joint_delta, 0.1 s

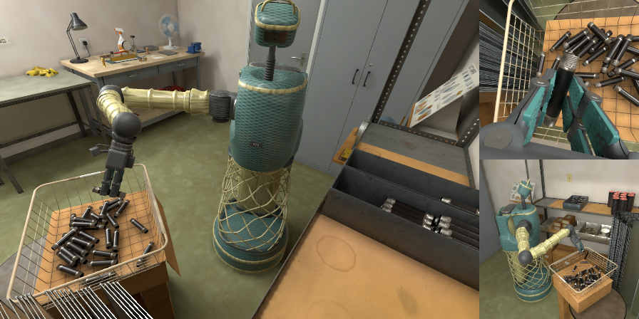R joints 96 75 96 125 70 87 112, 680 -411 1011, 47 -16 -87, -81 -48 -35, 21. Torso joints 571. Base. Camera 1150 142 1587, -79 -18 -58, -26 96 6

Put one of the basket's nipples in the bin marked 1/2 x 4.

R517469512522489501458480 B500500500
